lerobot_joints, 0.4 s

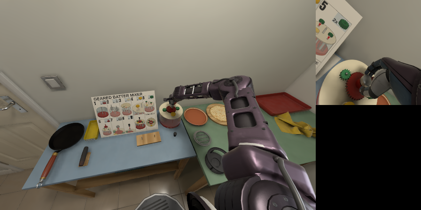R joints 96 47 -130 78 60 -35 73, 605 -318 178, -1 0 -100, 96 -27 -1, 31, tips 12 17 104, 20 61 105, 6 60 105, -9 34 55, -18 33 50. Torso joints 763. Base. Head -21 44. Camera 128 -33 708, 67 -25 -70, -36 -93 0
{"j1.pos": 95.6, "j2.pos": 46.9, "j3.pos": -129.8, "j4.pos": 77.9, "j5.pos": 60.0, "j6.pos": -35.4, "j7.pos": 72.6, "grip.pos": 38, "thumb_x.pos": 12.2, "thumb_y.pos": 17.4, "thumb_z.pos": 104.2, "index_x.pos": 19.9, "index_y.pos": 60.9, "index_z.pos": 104.9, "middle_x.pos": 5.7, "middle_y.pos": 60.4, "middle_z.pos": 104.8, "ring_x.pos": -8.6, "ring_y.pos": 34.0, "ring_z.pos": 55.1, "little_x.pos": -17.9, "little_y.pos": 32.8, "little_z.pos": 49.8, "t1.pos": 762.9, "forward.pos": 0.0, "left.pos": 0.0, "turn_left.pos": 0.0, "pan.pos": -20.8, "tilt.pos": 44.1}

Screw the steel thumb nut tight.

{"j1.pos": 89.6, "j2.pos": 50.9, "j3.pos": -120.7, "j4.pos": 68.1, "j5.pos": 105.2, "j6.pos": -24.5, "j7.pos": -4.1, "grip.pos": 38, "thumb_x.pos": 12.4, "thumb_y.pos": 16.9, "thumb_z.pos": 104.2, "index_x.pos": 20.7, "index_y.pos": 60.5, "index_z.pos": 104.8, "middle_x.pos": 5.7, "middle_y.pos": 60.6, "middle_z.pos": 104.8, "ring_x.pos": -8.6, "ring_y.pos": 33.9, "ring_z.pos": 55.5, "little_x.pos": -17.7, "little_y.pos": 33.0, "little_z.pos": 49.9, "t1.pos": 762.9, "forward.pos": -0.1, "left.pos": 0.0, "turn_left.pos": 0.0, "pan.pos": -20.8, "tilt.pos": 44.1}
